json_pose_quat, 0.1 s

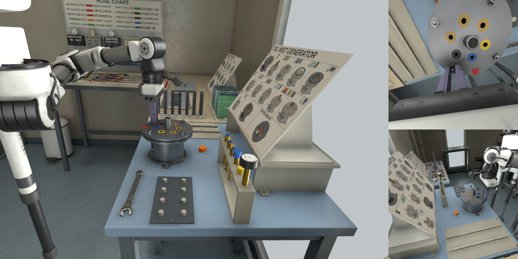R 553 132 967, 1 0 -100, -32 -95 0, 12. Camera 485 -579 1237, 26 88 -40, 96 -26 5
{"arm": {"position": [0.553, 0.132, 0.967], "rotation": [0.000, -0.987, 0.160, -0.003], "gripper": 0.012}}

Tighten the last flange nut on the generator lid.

{"arm": {"position": [0.552, 0.132, 0.966], "rotation": [0.000, -0.983, 0.185, 0.002], "gripper": 0.027}}
